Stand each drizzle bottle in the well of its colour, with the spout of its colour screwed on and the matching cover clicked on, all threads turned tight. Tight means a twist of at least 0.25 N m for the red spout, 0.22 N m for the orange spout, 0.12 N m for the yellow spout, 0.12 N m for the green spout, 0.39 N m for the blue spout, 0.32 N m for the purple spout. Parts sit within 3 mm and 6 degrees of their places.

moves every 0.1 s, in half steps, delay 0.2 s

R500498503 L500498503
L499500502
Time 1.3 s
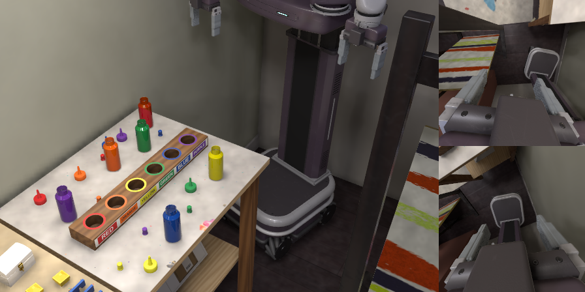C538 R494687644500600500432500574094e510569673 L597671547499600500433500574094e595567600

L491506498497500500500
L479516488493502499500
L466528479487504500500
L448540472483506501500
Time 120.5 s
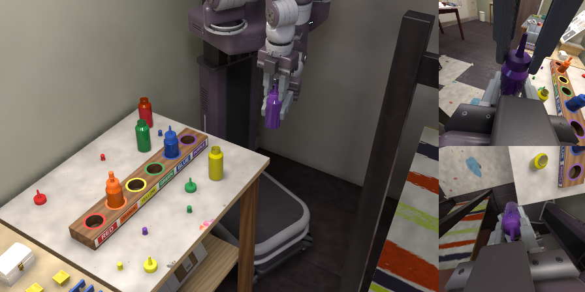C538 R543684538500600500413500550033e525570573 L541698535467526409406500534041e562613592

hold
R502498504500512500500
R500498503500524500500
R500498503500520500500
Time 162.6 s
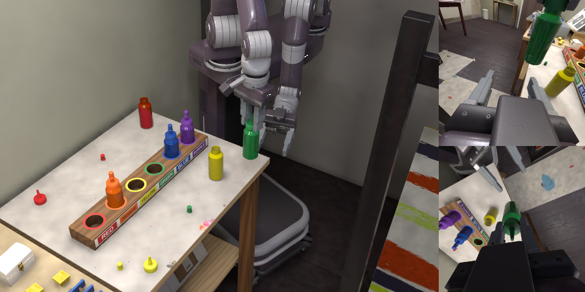C538 R530698522499600500577501436032e517593572 L542728533470526408405500531068e562643591

R537568503498410499500
R529552530498436499500
R526528559500460497500
R524508568501476498500
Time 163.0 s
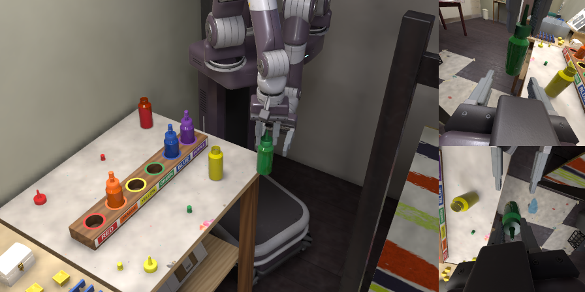C538 R539711521499600499600501505032e524600563 L542728532470526408405500531068e561643591

R521500562500482500500
R514498546500488500500
R509498529501494498500
R505498515503496500500
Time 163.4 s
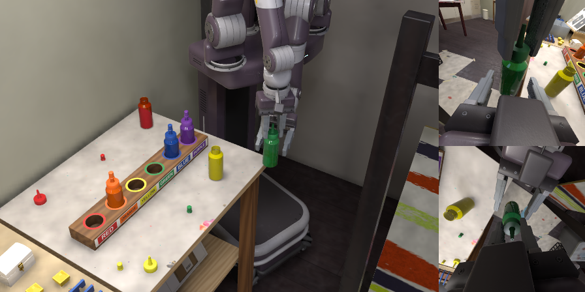C538 R543712534499600498598501520032e526598570 L542727533470526408405500531068e561643591

hold
R500498503500500500500
hold
hold
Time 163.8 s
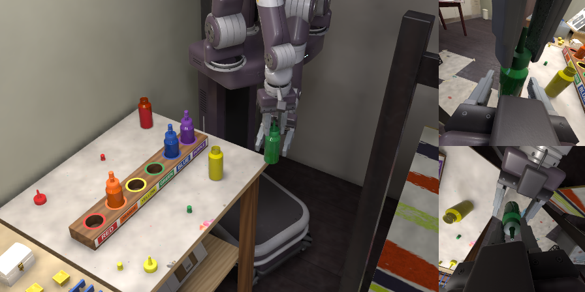C538 R544712535500600500598500522032e526597570 L542728533470526408405500531068e561643591

R499498504
R499500504 L500498503502500501469
hold
hold
hold
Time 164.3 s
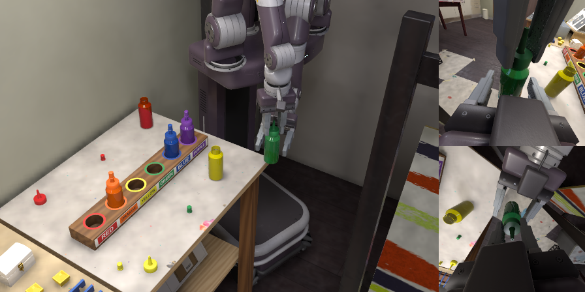C538 R544712536500600499598500521032e526597570 L542728533470526408405500531059e562643591

R500498503500508500500
R500498503498546499500 L500498503498500499493
R502498504498586499500 L500498503498500499504
R502498504500604500500
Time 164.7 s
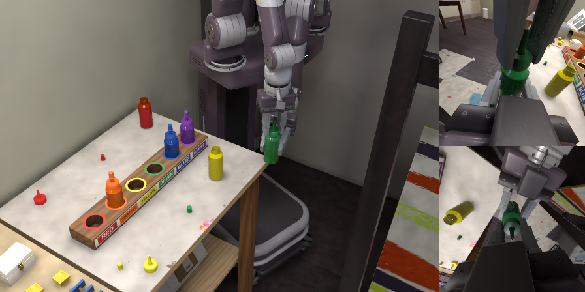C538 R544712536500600500599500514032e526597570 L542728533470526408405500531042e562643591

R500498503500606500500
R502498501498606499500 L499498502500500500500
R502498501498606499500
R502498501498608499500
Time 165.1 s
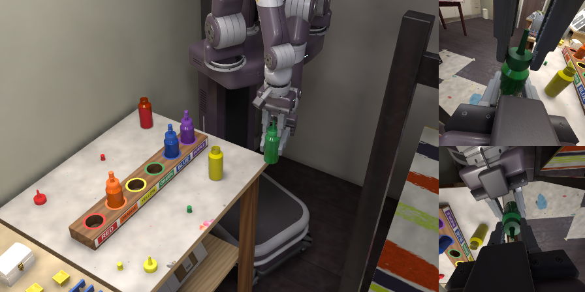C538 R544712536500600499580500440032e526597570 L542727533470526408405500531042e562643591

R502498501498608499500 L500498503
R502498501498608499500
R502498501498606499500
R502498501498606499500
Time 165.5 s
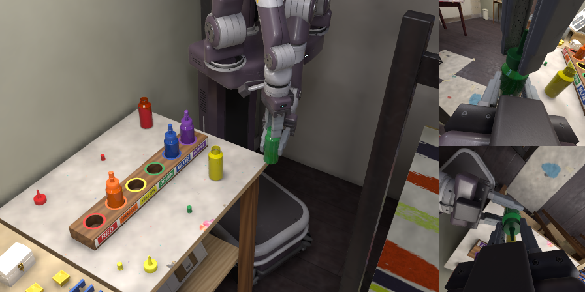C538 R544712536500600500521500402032e526598570 L542727533470526408405500531042e562643591

R500498503498608499500
R500498503497608500500
R502498501497606500500
R502498501498608499500
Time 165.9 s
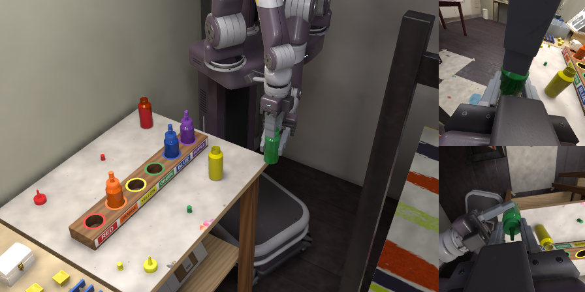C538 R544713536500600500442500418032e526598570 L542727533470526408405500531042e562643591

R502498501498606499500
R499498502498606499500
R499498502498606499500
R500498503500606500500
